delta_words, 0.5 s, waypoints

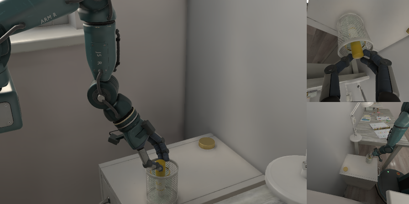R 11 502 712, 55 83 -1, 31 -19 93, 16, tips 0 -16 122, 10 16 123, -10 11 122. Camera 616, -1 43 90, 100 1 0

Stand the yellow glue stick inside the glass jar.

R up 8 away 1 open 5t500497500i500502500m500503500
